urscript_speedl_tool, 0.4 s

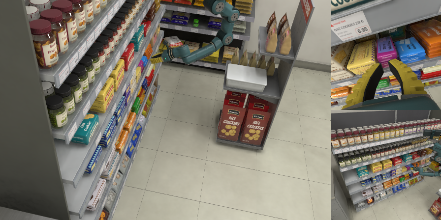R -11 1214 1944, -86 47 19, 21 0 98, 16. Base. Camera 2039, 4 65 76, 100 -6 0

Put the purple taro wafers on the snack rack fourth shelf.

speedl(in_tool([-0.009, 0.013, 0.021, 0.01, 0.19, 0.00]), a=5)
rq_move(214)
set_base([0.000, 0.000, 0.000])
